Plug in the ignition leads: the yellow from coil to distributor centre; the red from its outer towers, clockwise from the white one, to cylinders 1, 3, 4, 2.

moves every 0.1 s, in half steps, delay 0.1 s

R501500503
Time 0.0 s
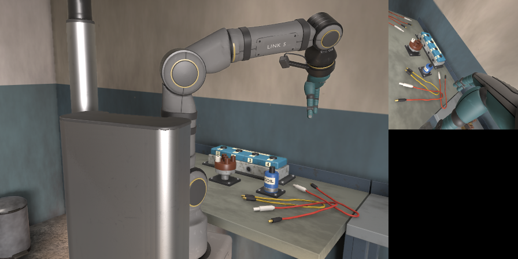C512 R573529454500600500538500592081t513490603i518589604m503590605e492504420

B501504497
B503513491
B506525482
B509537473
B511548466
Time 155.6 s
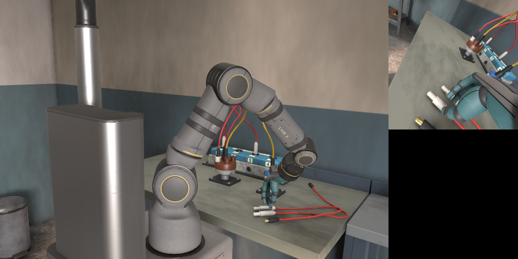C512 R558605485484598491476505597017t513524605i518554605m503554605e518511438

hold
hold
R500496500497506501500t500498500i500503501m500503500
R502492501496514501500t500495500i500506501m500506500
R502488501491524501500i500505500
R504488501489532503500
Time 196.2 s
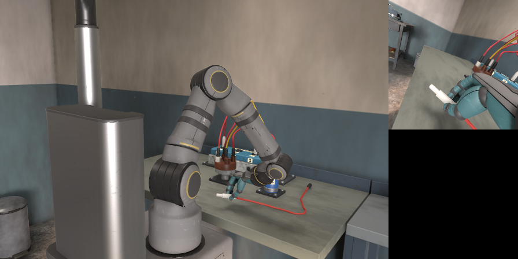C512 R522606504450586511470472591008t513531603i517551605m504552605e509514463

R373496566520478523500t501513495
R377496569521480519500i500491497
R379496574522484516500m500495498
R382494579522488511500i499490496
R385494582523490507500
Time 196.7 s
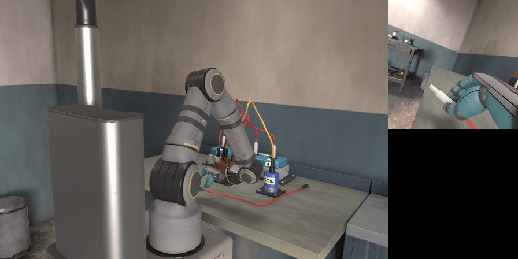C512 R498605517438577514463456582007t513532603i518551605m503551605e505515468

R387492587522494503500
R391490591523498499500
R395488596523502493500e457506522
R400486600523508488500
R405484606522512484500
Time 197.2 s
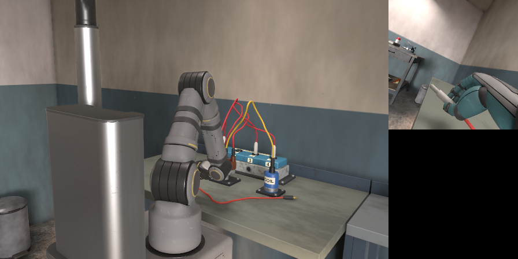C512 R475603536438574524461443572007t513532603i517551604m503551604e497517473

R410482609523514480500
R415480613523516474500
R420476617524520470500t499513495
R426472619523522468500
R436468620520524464500
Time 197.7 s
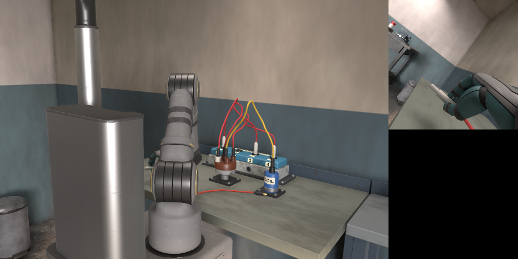C512 R456600560453578542458439567007t513532603i517551604m503551604e488518476

R448464615517526459500
R460458609514526458500e443514509
R475456597510524457500
R490454583505522459500
R502458566502518463500
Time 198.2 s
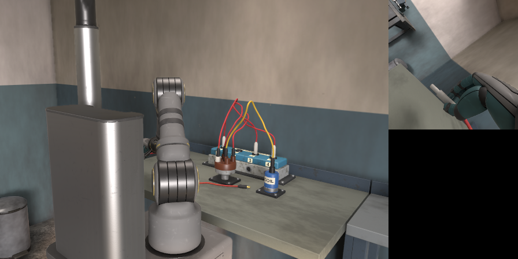C512 R447593583484582555453444568007t513532603i517551604m503551604e478522479

R511464550499514470500
R510474533499510479500
Rt499510497i500492498m501496499
Rt499507498i500494498m501497499
R504496501
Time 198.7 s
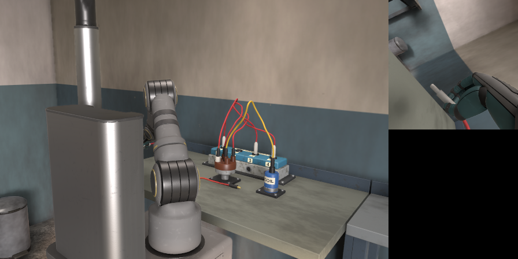C512 R448587591503583555449453573007t513531603i517551605m503551605e475523479

Rt499508497
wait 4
R504498499
hold
hold
hold
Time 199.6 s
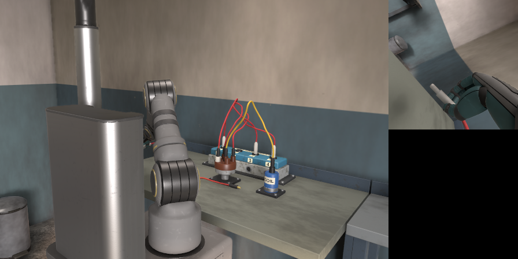C512 R449587591503583556449453573008t513531604i517551605m504551605e475523479

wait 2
R513488513501498498500
R528476524501498492500
R549460537500500481500t500510497
R564448544499502472500t500509497
R579440542498504461500
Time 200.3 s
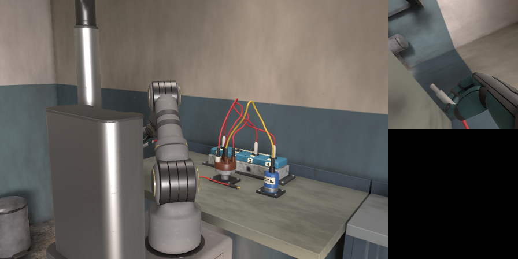C512 R454583595508583555446457572008t513531604i517551605m504551605e482524481

R588438539498504455500
R595442531498506453500
R596452523498508453500
R601464514496512453500
R607474507496516454500
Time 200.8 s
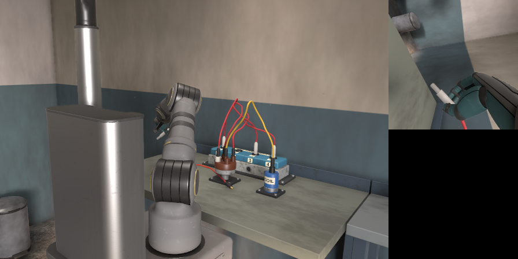C512 R473572603536577553439477575008t513531604i517551605m504551605e493527484

R616486498498520455500
R625496492497522457500
R631508486498526460500
R636514483500530462500t499509497
R635520481501532465500
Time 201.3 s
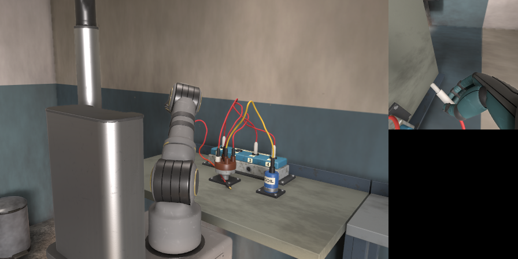C512 R499571602566562544447497585008t513531604i517551605m504551605e492526483

R636524481500532466500
R638526484502532467500t499511496i500493497
R637526488502534467500t499510497i500493498
R633520497505534466500
R627512505505532464500t500511496i500492498m500496498
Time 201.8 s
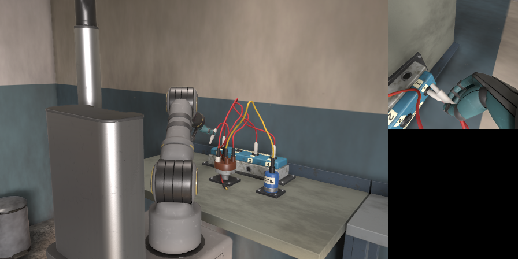C512 R530576599588541524471506595008t513531604i517551605m504551605e490531488

R614508518507530465500t500513495i500491497m500495498
R599508526507526466500i500490497
R572518525506518475500t500514495i499489496m500494498
R548528522504512482500
R525524512
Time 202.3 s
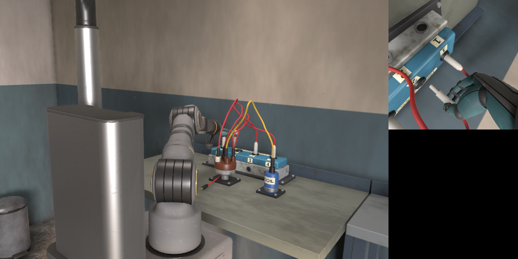C512 R549578603597520509489506599007t513531604i517551605m504551605e494549497

R513514506t499509497i500493497m500496498
R504502501501500498500
R503500499501500498500
Ri500492498
hold
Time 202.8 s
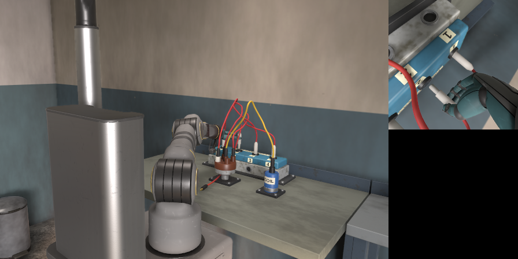C512 R551580604598518508490506599010t513530604i518552605m504552605e495553498

hold
hold
hold
R501498496
hold
hold
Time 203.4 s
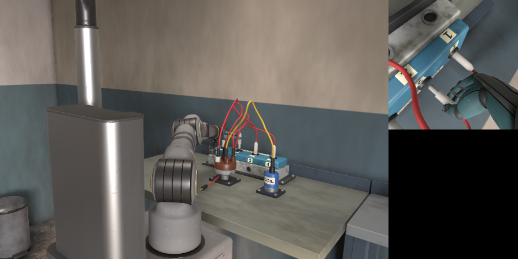C512 R551580604598518508490506599010t513529604i518552605m504552605e494552498

hold
R499502496499500502500
R501506492501500504500
R500508494
R502508494
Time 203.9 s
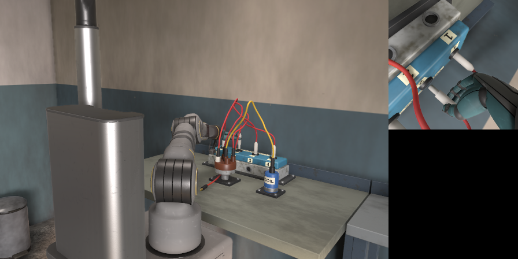C512 R551581603598519508490506599010t513529604i518552605m504552605e494551497

R501508498
R501506498
R501508498
R503508499
R503510499
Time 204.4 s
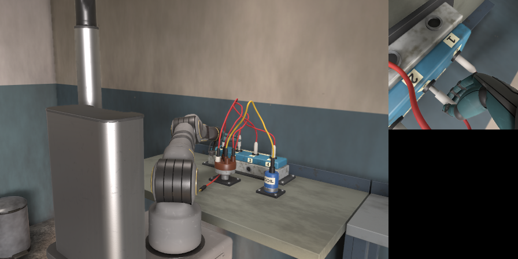C512 R551583603598519508490505599010t513529604i518552605m504552605e494552498

R503510499
hold
Rt501512496
Rt501514495i499490496
Rt501516494i499489496m500494498
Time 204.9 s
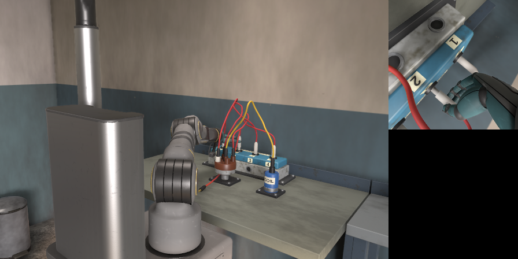C512 R551584603598519509490505599010t512529604i518552605m503552605e494552498

hold
Ri500489496
R503504499t503526488i500482492m501490496
R503510497t506536478i499475487m501486493
R503514497t506537477
R504518495i497474486m500485493
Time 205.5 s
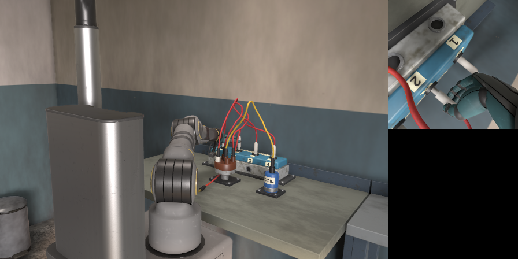C512 R551585603598519509490505599008t513531604i519552605m504552605e494553498

R503516497
R503516497
R503518497
R503522497
R503524497
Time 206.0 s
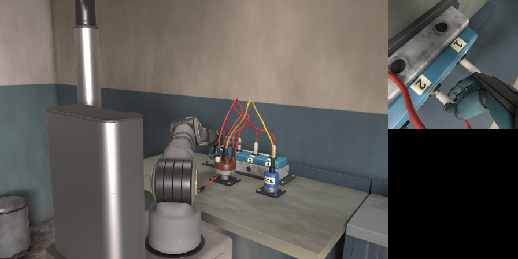C512 R551586602598519509490505599008t512531604i518552605m500551605e494553498

R503526497
R503530499
R503530497
R503526497
R503526497
